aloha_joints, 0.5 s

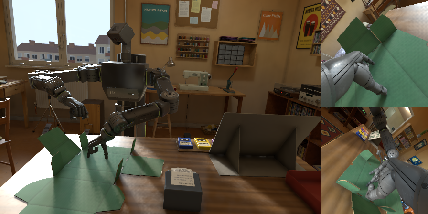R joints 76 59 -78 113 107 -51 -40, 468 -123 149, 11 17 -98, 11 98 18, 18, tips 14 17 91, 14 58 92, 5 37 62, -9 34 55, -18 33 51. L joints 73 23 -89 73 104 -51 -49, 548 -8 14, 0 -1 -100, -3 100 -1, 50, tips 12 4 104, 12 -80 106, 5 -37 54, -8 -34 49, -18 -34 44. Torso joints 653. Base. Camera 1424 346 494, -96 -8 -25, -10 99 6
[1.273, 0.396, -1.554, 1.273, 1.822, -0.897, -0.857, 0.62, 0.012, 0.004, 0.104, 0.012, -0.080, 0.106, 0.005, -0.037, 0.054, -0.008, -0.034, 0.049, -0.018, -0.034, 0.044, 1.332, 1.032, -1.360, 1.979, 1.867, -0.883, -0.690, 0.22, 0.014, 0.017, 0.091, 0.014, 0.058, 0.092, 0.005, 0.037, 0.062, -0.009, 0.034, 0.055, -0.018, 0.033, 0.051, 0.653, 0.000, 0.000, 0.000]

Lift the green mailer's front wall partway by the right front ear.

[1.260, 0.386, -1.559, 1.250, 1.820, -0.894, -0.871, 0.44, 0.012, -0.003, 0.105, 0.012, -0.077, 0.106, 0.005, -0.037, 0.056, -0.008, -0.035, 0.049, -0.018, -0.035, 0.045, 1.184, 1.066, -1.458, 2.086, 1.854, -0.809, -0.812, 0.08, 0.014, 0.024, 0.091, 0.015, 0.049, 0.092, 0.005, 0.037, 0.062, -0.009, 0.033, 0.055, -0.018, 0.033, 0.050, 0.652, 0.000, 0.000, 0.000]
